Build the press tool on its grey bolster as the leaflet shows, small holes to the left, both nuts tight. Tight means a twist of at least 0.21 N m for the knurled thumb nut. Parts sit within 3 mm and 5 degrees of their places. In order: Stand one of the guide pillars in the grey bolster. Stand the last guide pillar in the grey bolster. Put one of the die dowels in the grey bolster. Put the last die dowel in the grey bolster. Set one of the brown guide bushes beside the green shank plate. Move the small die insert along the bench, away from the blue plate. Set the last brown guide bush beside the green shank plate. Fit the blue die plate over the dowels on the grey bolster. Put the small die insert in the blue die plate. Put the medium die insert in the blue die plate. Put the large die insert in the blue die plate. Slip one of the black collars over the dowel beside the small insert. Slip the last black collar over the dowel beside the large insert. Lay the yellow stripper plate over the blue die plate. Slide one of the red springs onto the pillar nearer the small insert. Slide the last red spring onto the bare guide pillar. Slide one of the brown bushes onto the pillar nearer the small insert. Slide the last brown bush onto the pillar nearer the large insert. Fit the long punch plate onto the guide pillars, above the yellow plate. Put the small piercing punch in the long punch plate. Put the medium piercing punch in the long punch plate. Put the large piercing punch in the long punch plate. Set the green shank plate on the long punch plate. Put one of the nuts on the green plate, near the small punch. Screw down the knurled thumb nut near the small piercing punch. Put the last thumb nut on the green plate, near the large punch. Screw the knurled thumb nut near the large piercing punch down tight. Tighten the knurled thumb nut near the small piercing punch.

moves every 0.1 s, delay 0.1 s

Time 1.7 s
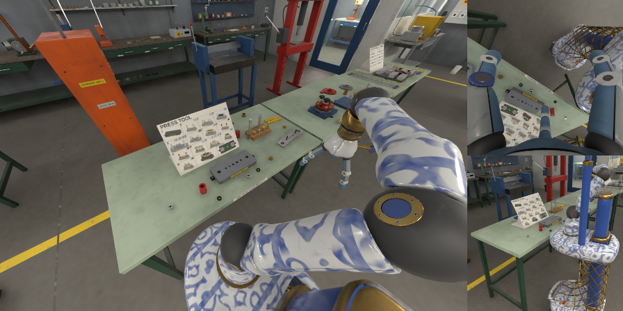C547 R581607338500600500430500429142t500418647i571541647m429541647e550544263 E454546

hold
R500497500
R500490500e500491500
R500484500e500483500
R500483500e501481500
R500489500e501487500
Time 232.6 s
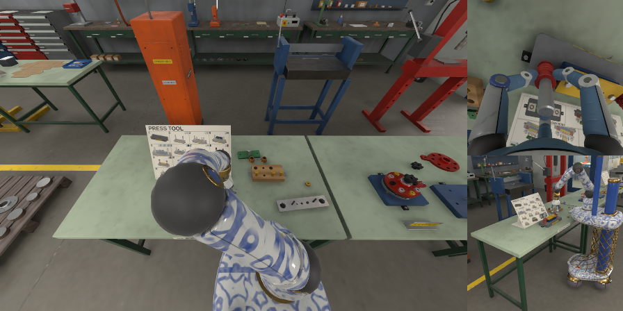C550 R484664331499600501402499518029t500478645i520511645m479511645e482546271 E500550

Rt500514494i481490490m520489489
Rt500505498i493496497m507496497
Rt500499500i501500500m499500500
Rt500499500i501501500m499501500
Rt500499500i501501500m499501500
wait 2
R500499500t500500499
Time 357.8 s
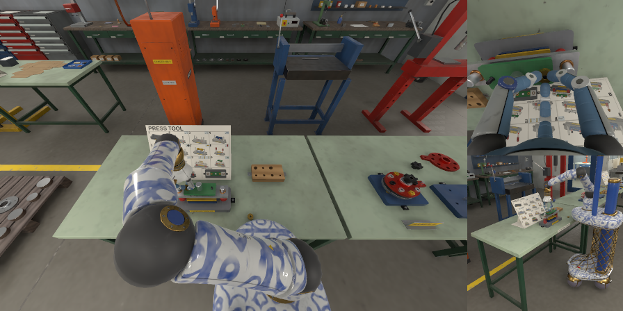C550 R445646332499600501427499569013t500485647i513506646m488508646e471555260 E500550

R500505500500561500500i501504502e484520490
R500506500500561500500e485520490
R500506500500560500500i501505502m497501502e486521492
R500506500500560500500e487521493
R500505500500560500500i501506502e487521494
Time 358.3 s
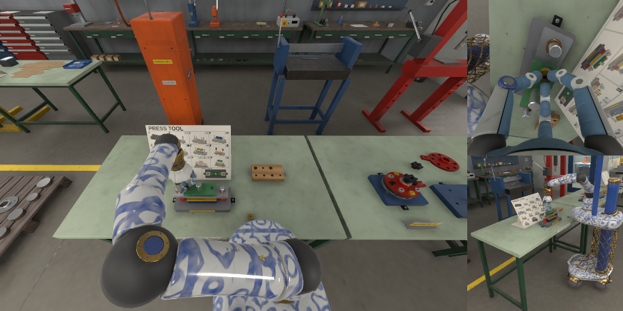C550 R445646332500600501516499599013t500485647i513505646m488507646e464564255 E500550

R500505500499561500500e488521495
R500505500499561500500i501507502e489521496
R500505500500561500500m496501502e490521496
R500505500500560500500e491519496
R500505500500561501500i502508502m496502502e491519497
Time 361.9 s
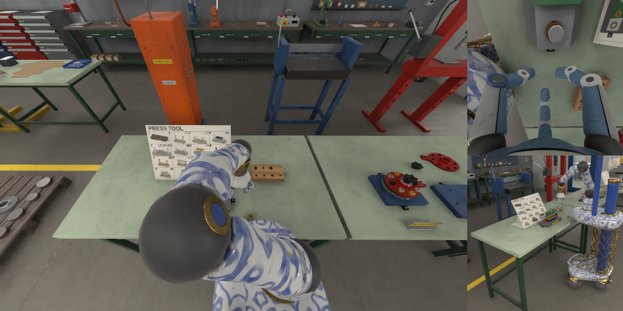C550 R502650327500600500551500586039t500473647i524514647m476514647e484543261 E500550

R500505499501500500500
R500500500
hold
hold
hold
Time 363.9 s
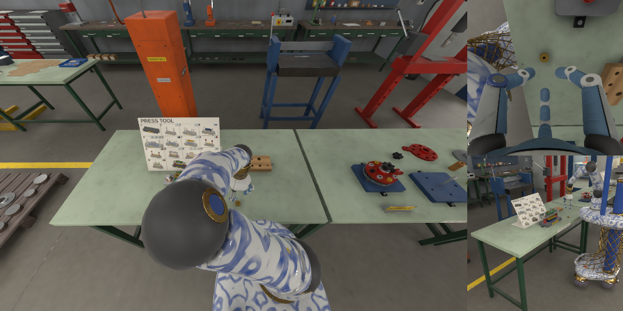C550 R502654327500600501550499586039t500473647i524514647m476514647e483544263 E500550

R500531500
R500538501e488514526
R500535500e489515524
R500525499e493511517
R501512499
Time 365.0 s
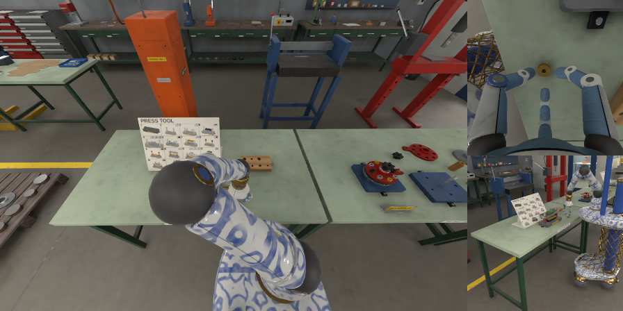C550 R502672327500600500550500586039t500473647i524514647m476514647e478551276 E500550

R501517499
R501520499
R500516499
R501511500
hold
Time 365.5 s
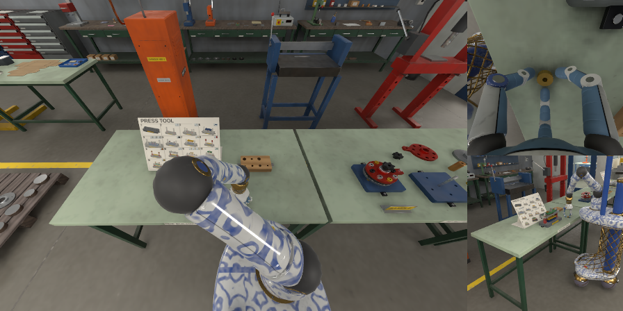C550 R502680327500600500550500586039t500473647i524514647m476514647e476555282 E500550

R500504500
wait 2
Rt500505500i495498500m505498500
Rt500511500i490495500m509495500
Rt500512500m510494500
Rt500504500i498499500m502498500
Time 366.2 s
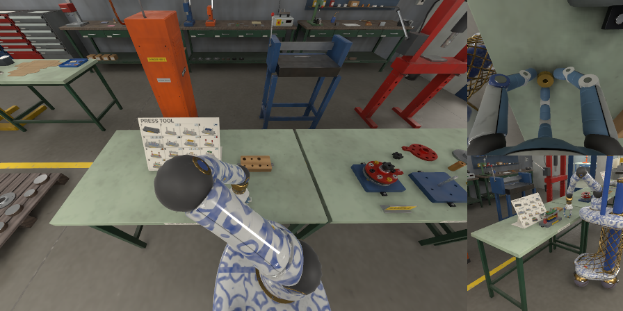C550 R502681327500600500550500586029t500478647i519511647m481511646e476555283 E500550

Rt500503498i495497497m504497497
Rt500507496i490494495m509495495
Rt500509496i487492494m512493494
Rm511494495
R500498501i489493495
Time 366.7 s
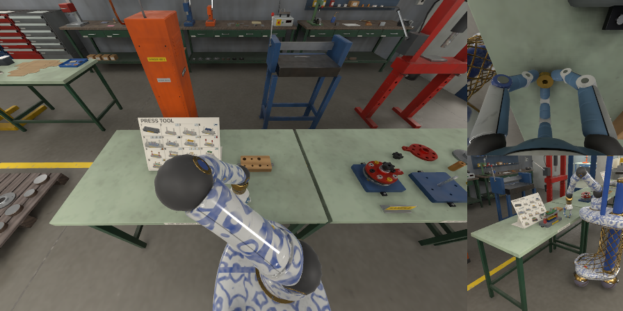C550 R502681327500600500550500586023t500480646i517510646m483509645e476555283 E500550

R500489501e501495491
R498475502500499500500e504488481
R493462503500497500500e509482472
R486455506500494500500e511481468
R479454509500492500500e509485470
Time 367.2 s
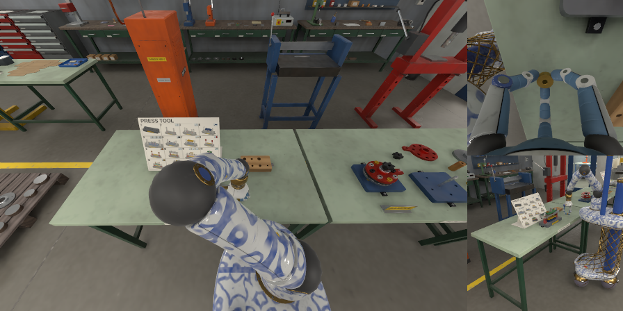C550 R500669328499600500548500588023t500480646i517510646m484509645e478551275 E500550

R471458513500489499500
R465464517500486499500
R460469519500484500500
R459472519500484500500
R458472519500484500500e494506503
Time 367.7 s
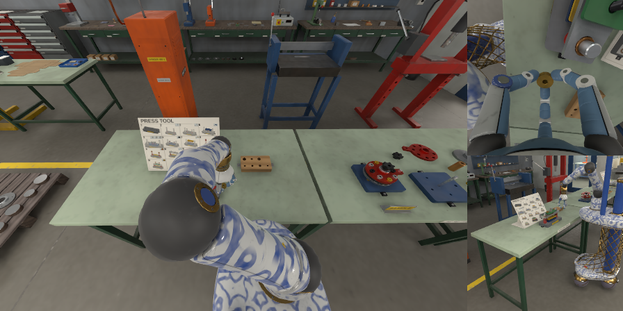C550 R485651335500600501529499596023t500480646i517510646m484509645e481546265 E500550

R457473520500484500500e492507506
R458478520500483500500e492509511
R459485519500483501500e491511515
R468497515500487501500
R482510508500493501500
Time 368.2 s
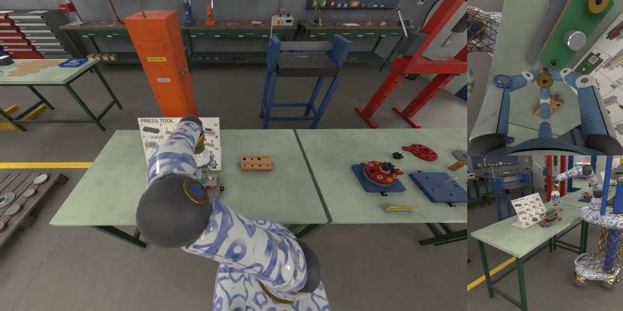C550 R461639345500600500496500600023t500480646i517510646m484509645e476551268 E500550

R493514503
R499508501
hold
hold
hold
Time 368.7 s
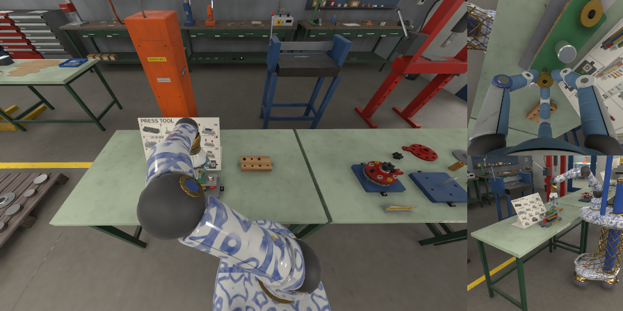C550 R458643347500600500493500600023t500480646i517510646m484509645e474554272 E500550

hold
Rt500509496i489493494m509494495
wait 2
R500503499
R500506499
R500508500
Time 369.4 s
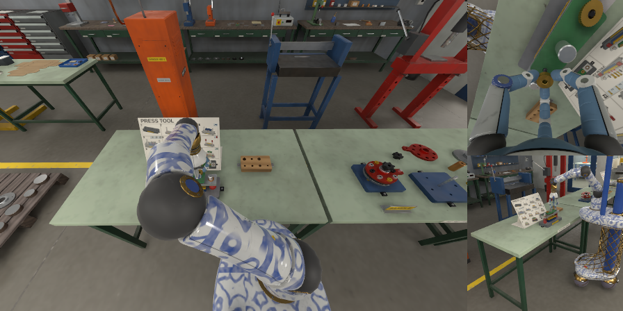C550 R458643347500600500493500600023t500480646i517509646m483509645e474554271 E500550

R501508501
R500509500
R500509499
R500506500
hold
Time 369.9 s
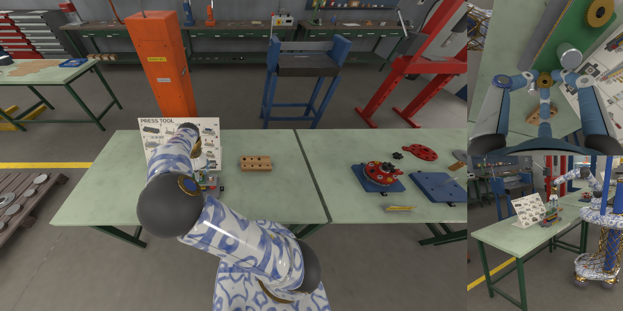C550 R458648347500600500493500600023t500480646i517510645m483509645e473555272 E500550

hold
R500499499500516500500
R500500499500533500500e490510494
R500500499500540500500
R500499500500541500500
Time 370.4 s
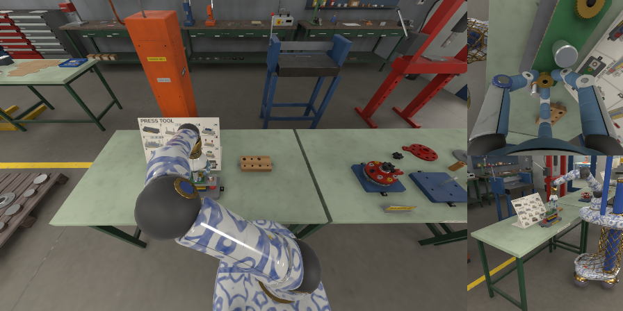C550 R458649347500600500516500599023t500481646i517509646m484510645e471557271 E500550

R500499500500541500500e490512494
R500500500500541500500
R500500500500541500500
R500499500500538500500e491511495
R500499500500524500500
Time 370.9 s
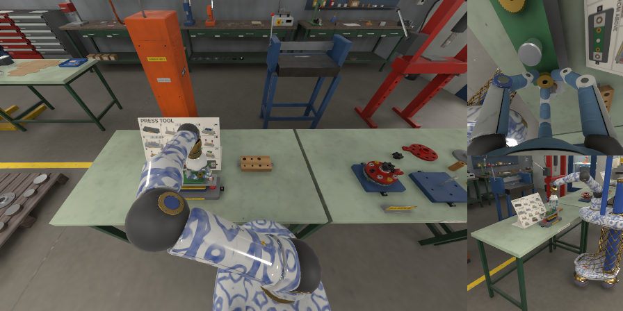C550 R458649347500600500579500561023t500480646i517509646m483510645e466563269 E500550

hold
hold
hold
R500499500500507500500t500504498i494497497m505496498
R500499500500513500500t500499500i500499500m501500500
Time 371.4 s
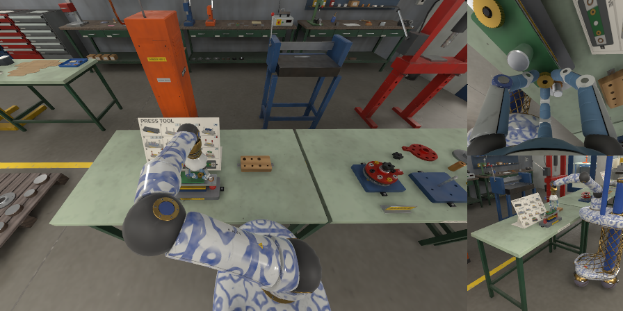C550 R458649347500600500590500543023t500481646i517509646m483510645e464565268 E500550

R500498500500510500500i501500500m499500500
Rt500499500i501501500m499501500
R500495500t500499500m499500500
R501492500
R501490500
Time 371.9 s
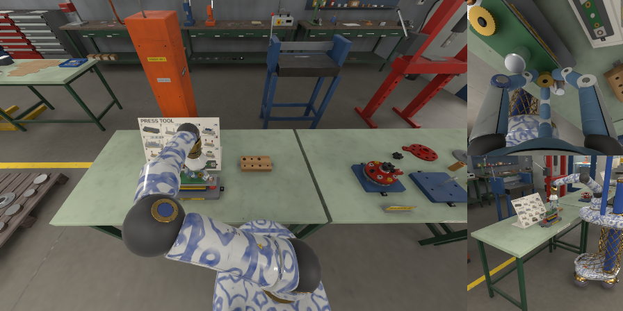C550 R458648347500600500595500532027t500478646i519510646m482511646e464566268 E500550

R500490500i501500500m499500500
R500494499t500499500i502501500m498501500
Rt500498501i502501501
hold
Rm499501501
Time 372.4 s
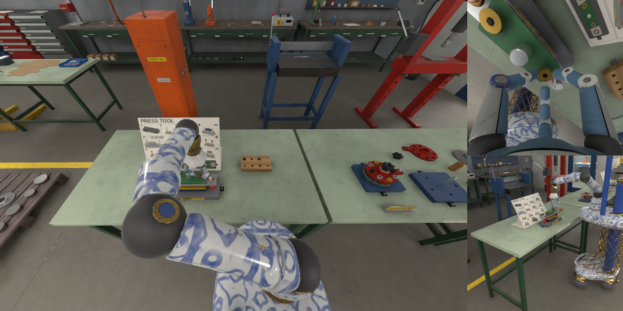C550 R458644347500600500595500532031t500477646i521511646m480511646e465564267 E500550

R500500500500497500500t500503500i498499500m501499501
R500499500500478500500t500505500i495498500m503498501e503496501
R500499500500457500500t500505500m504497500
R500499500500446500500t500505500i495498500m505497500
R501500500500444500500t500505500i495497500m505497500e513484506
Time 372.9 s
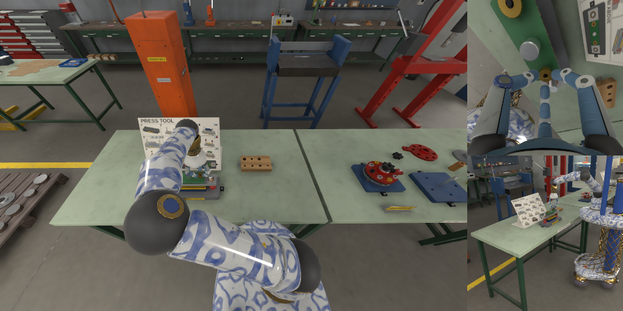C550 R458644347500600500574500568024t500481647i517510647m482510647e467562268 E500550

R501500500500444500500t500507497i492495496m509495496
R500500500500444500500t500502500i498499500m502499500
R500499501500445500500m501500500e514487507
R500500500500445500500i502501502
R500500500500444500500
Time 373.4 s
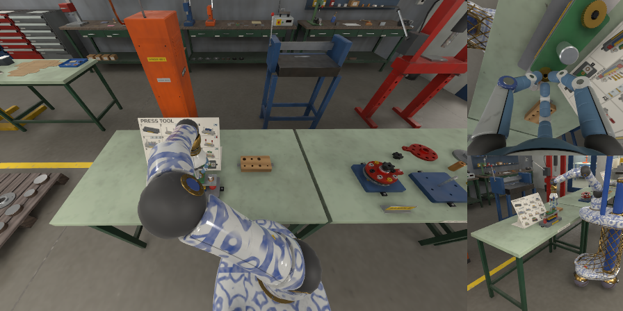C550 R458644347500600500481500598013t500485646i513508646m488507646e474553272 E500550

R501499500500444500500e514489508
R501499500500444500500
R500500500500445500500
R500500500500444500500e513492509
R500500500500444500500
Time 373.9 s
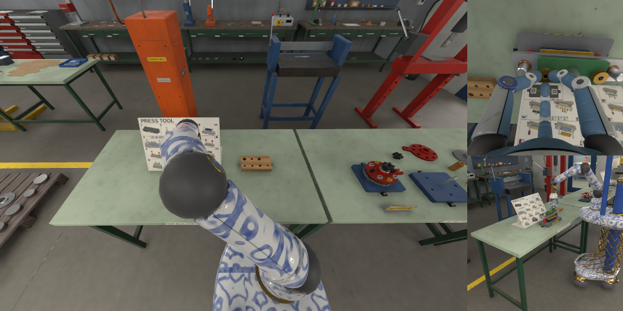C550 R458644347500600500406500535014t500485647i513508647m488507646e482547277 E500550

R500500499500444499500
R500500500500445500500
R500500500500445500500e511494508
R500500500500448500500
R500503500500467500500
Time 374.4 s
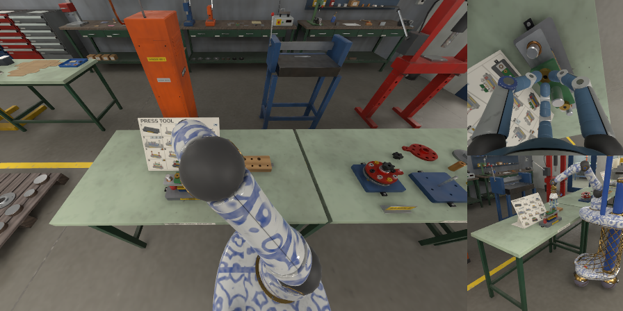C550 R458645347500600500421500438014t500485647i513508647m488507646e489544281 E500550

R501507500500492500500
R500506500500523500500
R501505500500547500500m499500501e486507492
R501505500500560500500e483509489
R500504500500562499500m498500502e483510489
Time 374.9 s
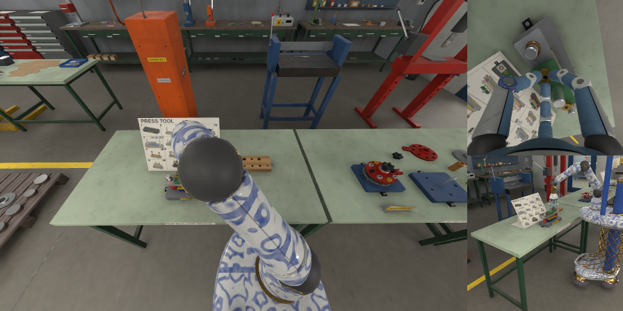C550 R458646347499600500409499459014t500485647i514507647m488508645e488544282 E500550

R501504500499562499500i499501500e483511490
R501505500499562500500m497500502e482511490
R500505500500562500500i498501499e482512490
R500504499500562500500e482513490
R500504500499563500500m496500503e482514491
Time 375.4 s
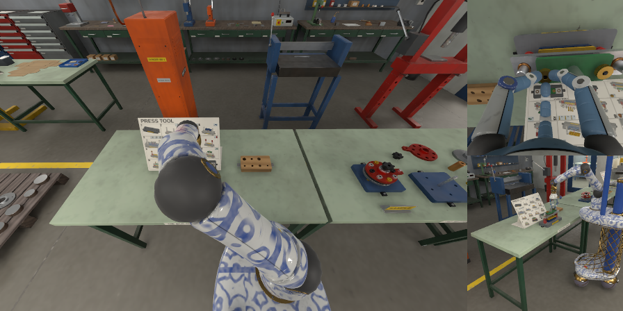C550 R458645347500600501423499564014t500485647i514507647m489507645e480549276 E500550

R500504500499563500500i497501500m495500503e482515492
R500504499499562500500e482516491
R500504499500562500500e482517491
R500504499500562500500i498499499m493501503e483518492
R500504499500562500500i498499499e484519493
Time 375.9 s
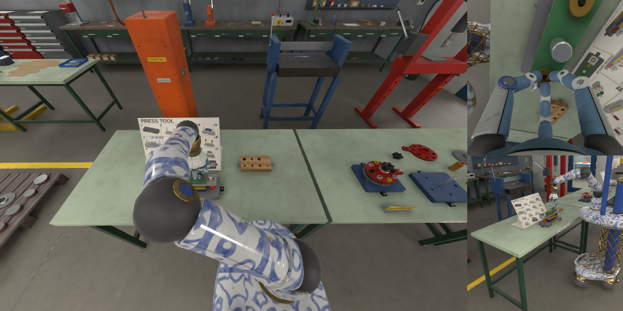C550 R458646347500600501523499597013t500485647i513508647m489507646e472556271 E500550

R500504499500562501500m493501504e484520493
R500504499500562501500m492501504e485520494
R500504499500562501500e485520495
R499504499500562500500i498499499m491502504e486520496
R499504499500562500500m490503504e487520496
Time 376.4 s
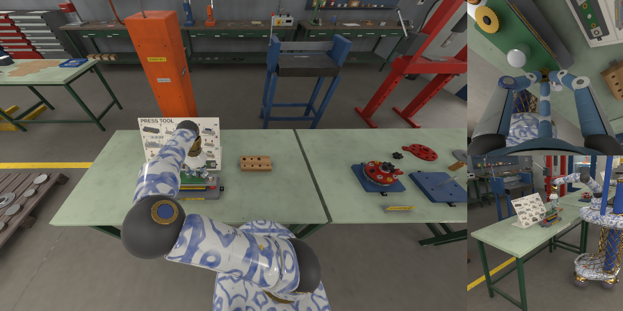C550 R458645347500600501594500533012t500485647i513508647m489506646e464565268 E500550

R499504500500562501500e488520497
R499504500500563501500i499499499m490504504e489520497
R498504500500558500500t500500499i500499500m490504504e491518497
R498504500500537500500m490504505e494513498
R499504500500515500500i501500501
